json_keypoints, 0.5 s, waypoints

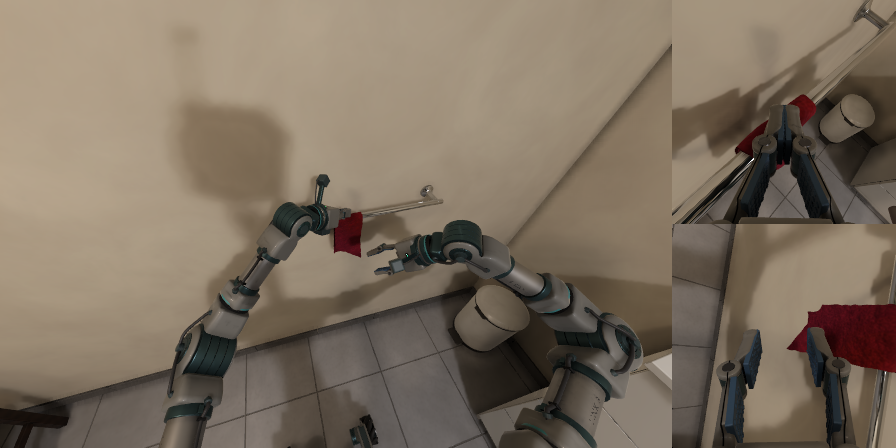R 505 -233 288, 47 51 -72, 76 17 62, 40. L 669 -198 333, 48 -74 -48, -75 -63 22, 0. Base. Head -17 44. Camera 195 -27 777, 69 -20 -70, -28 -96 0
{"right": {"points": [449.1, -294.9, 374.3, 482.5, -238.3, 269.5, 528.4, -228.1, 307.0]}, "left": {"points": [611.2, -109.3, 390.0, 661.3, -204.0, 335.0, 676.2, -191.4, 330.6]}, "base": [0.0, 0.0, 0.000], "head": [-0.288, 0.769]}

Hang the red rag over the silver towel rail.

{"right": {"points": [445.9, -295.9, 375.0, 478.4, -239.2, 269.9, 524.5, -228.6, 307.0]}, "left": {"points": [611.9, -109.7, 388.3, 661.8, -204.2, 332.9, 676.7, -191.6, 328.4]}, "base": [0.0, 0.1, 0.000]}
